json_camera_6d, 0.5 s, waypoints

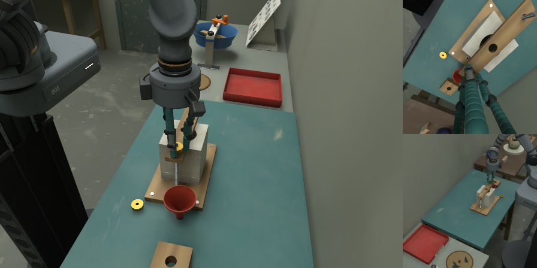R -59 28 665, -4 77 63, 28 -60 75, 30. Base. Camera 628, 5 -77 -63
{"arm": {"position": [-0.059, 0.028, 0.665], "rotation": [-0.958, -0.212, 0.195, 0.285, -0.599, 0.748], "gripper": 0.030}, "base": [0.000, 0.000, 0.000]}

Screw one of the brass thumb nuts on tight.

{"arm": {"position": [-0.060, 0.029, 0.665], "rotation": [-0.344, -0.609, 0.715, 0.938, -0.186, 0.292], "gripper": 0.020}, "base": [0.000, 0.000, 0.000]}
